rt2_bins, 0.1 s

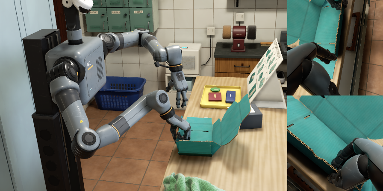R 517 -89 878, -11 -1 -99, 98 14 -11, 1, tips 17 37 123, 24 55 124, 6 54 124, -13 40 66. L 451 180 960, -27 26 -93, -65 66 38, 96, tips 17 13 122, 29 -102 125, 6 -107 124, -13 -40 67. Base. Camera 747 -1454 1688, -24 89 -39, 97 24 -5

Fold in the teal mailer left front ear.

0 128 128 128 128 128 128 255 129 131 126 128 126 127 128 126 127 128 128 127 128 128 128 128 128 128 0 128 128 128 128 128 128 128 128 128 128 128 128 128 128 128
